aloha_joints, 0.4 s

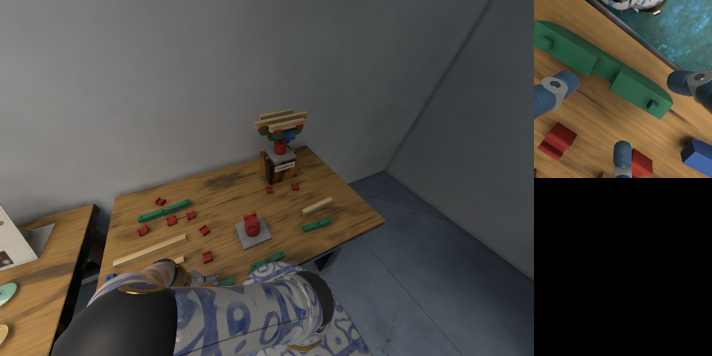R joints -92 38 -41 128 34 33 -70, 260 258 69, 2 -15 -99, -9 98 -16, 82, tips 0 -49 147, 43 24 147, -43 24 146. Torso joints 575. Base. Head -24 45. Camera 14 118 802, 65 -29 -70, -41 -91 0
[-1.607, 0.671, -0.711, 2.233, 0.602, 0.578, -1.217, 0.58, 0.000, -0.049, 0.147, 0.043, 0.024, 0.147, -0.043, 0.024, 0.146, 0.575, 0.000, 0.000, 0.000, -0.422, 0.782]

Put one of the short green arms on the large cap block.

[-1.598, 0.670, -0.696, 2.249, 0.613, 0.557, -1.229, 0.45, 0.000, -0.039, 0.147, 0.034, 0.019, 0.147, -0.033, 0.019, 0.146, 0.575, 0.000, 0.000, 0.000, -0.422, 0.782]
